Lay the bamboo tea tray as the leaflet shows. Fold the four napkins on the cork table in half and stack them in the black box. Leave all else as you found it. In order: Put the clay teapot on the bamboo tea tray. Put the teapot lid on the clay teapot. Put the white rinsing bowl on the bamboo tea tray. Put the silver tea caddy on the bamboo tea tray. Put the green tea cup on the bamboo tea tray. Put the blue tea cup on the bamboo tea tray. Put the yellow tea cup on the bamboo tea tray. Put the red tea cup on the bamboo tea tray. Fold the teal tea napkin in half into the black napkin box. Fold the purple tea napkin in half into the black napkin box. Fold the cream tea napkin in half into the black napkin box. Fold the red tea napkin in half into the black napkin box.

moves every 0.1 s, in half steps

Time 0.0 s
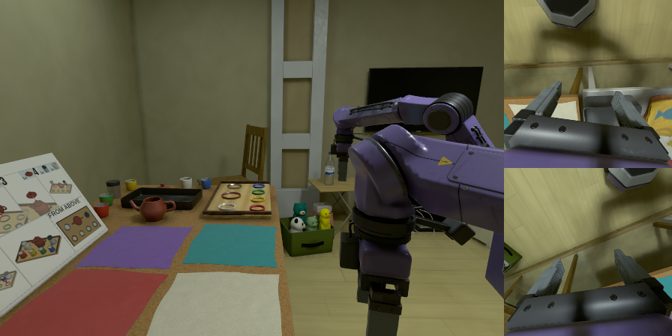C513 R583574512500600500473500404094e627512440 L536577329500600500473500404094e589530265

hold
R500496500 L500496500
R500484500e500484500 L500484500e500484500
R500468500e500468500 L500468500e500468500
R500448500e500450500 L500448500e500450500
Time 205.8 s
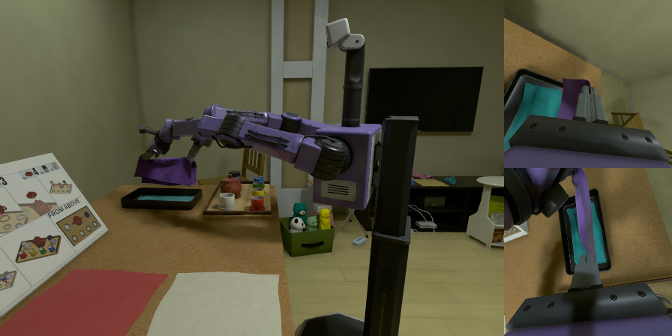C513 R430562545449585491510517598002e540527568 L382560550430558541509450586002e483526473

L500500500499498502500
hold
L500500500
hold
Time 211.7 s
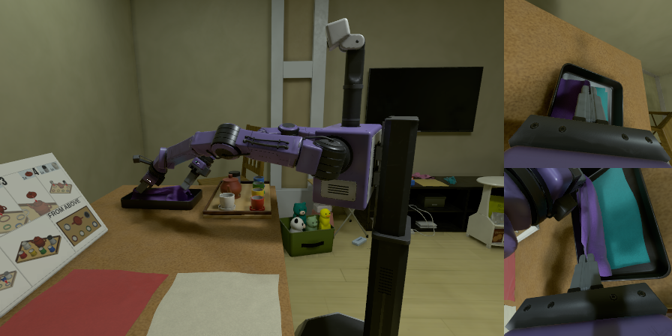C513 R428589526441577474510538592002e538539570 L380592533432567531510467594002e480533465

R506542532 L501530532502498505500
R506540532502498496500 L501528532502498505500
R505538534 L503526533
R506534532 L502524530
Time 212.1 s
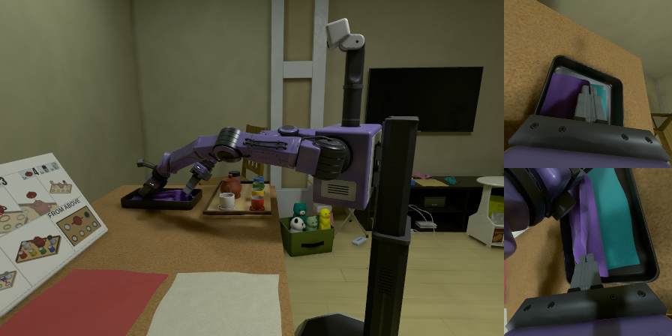C513 R428595531443578475510537592002e538541572 L380596538430565531510466594002e481536470

R506528528 L502520526501500503500
R505518521 L501514521
R502510514
hold
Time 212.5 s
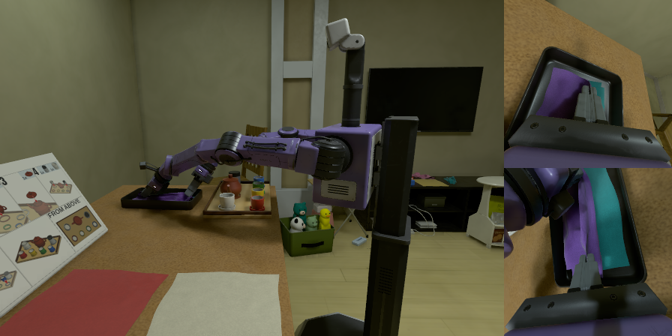C513 R429598535443578475510537592002e539543574 L380599541430564531510466593002e481539473

R501502503
hold
hold
R503492495499500497500 L502494496
R502484487 L503488490
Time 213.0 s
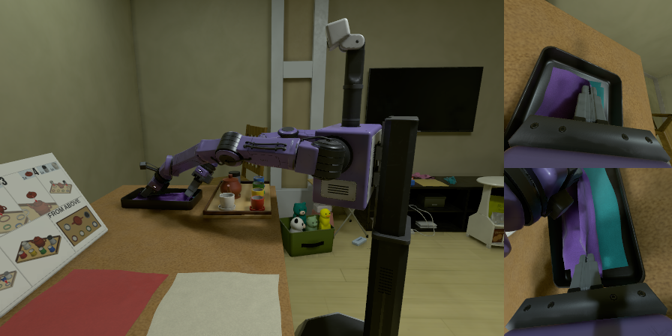C513 R429598535443578475510537592002e539543574 L380599541430564531510466593002e482540474

R500470478 L501474480498500499500
R500456469500500500500 L499460470499500497500
R500440464502500501500e499472484 L499444463500502496500
R499426462504500502500e500470482 L499428462500502496500
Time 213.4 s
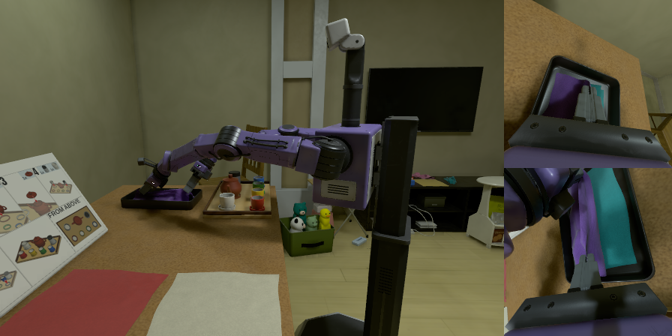C513 R429592530444579475510537592002e539540572 L380593537431565531510466593002e481534470

R501416467e498464481 L502416465500502496500
R503410472504500500500 L503408472
R506410480507500499500 L505406478499502497500
R508412484508500497500 L506404483499502497500e503460468
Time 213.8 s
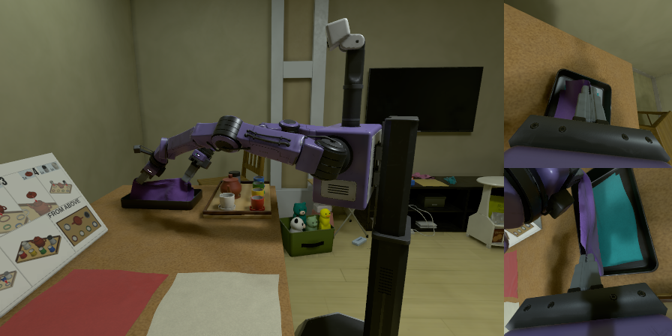C513 R429579526444579477510534593002e538535569 L381580533432566532510466593002e481527463

R510414489509498496500 L509404487e504464471
R513416493510498494500 L514404491498502495500
R518426496511498492500 L516412495
R521436498512498490500 L521424498498502495500
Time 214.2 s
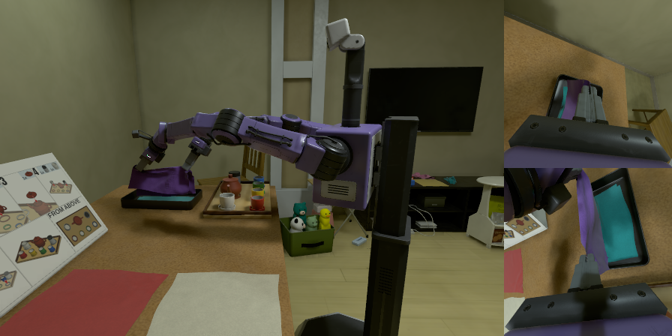C513 R431566525446582481510529595002e539528565 L382566531434568532510466594002e481521459

R521452499509498491500 L521442499500502496500
R518466500508498493500 L516460499500502496500
L510478498
hold
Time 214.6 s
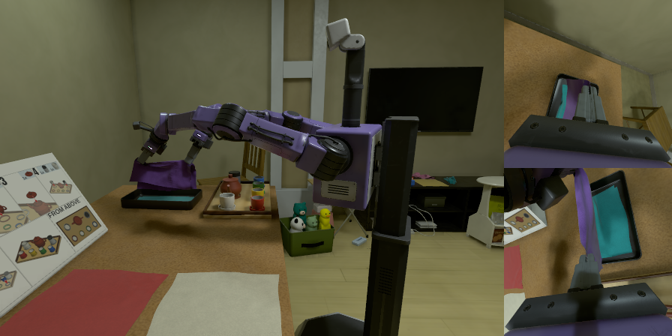C513 R433561525449585484511525596002e540525562 L385560531436569532510466593002e483518457

R502496501501500498500
hold
hold
hold
